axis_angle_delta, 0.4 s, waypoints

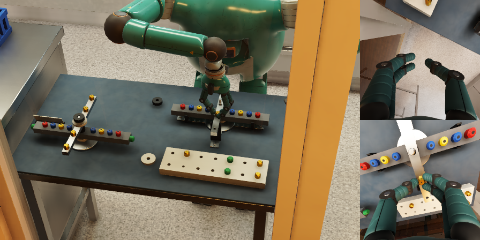R 451 14 100, 0 3 -100, 23 97 3, 7, tips 0 -12 145, 12 13 146, -12 11 146. L 555 296 151, 4 0 -100, -94 -34 -3, 19, tips 0 19 145, 12 -17 147, -12 -17 146. Base. Camera 1830 212 1303, -73 -17 -66, -19 98 -4

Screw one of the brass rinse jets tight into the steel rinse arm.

right position: -0.1 0.1 -0.1; rotation: 0.01 0.00 -1.00 48.4; gripper: 0.0; thumb: 0.0 0.9 -0.4; index: 0.0 -0.7 -0.2; middle: 0.0 -0.8 -0.3
left position: 0.0 0.0 0.0; gripper: 1.9; thumb: 0.0 0.0 0.0; index: 0.0 0.0 0.0; middle: 0.0 0.0 0.0
base: 0.0 0.0 0.0
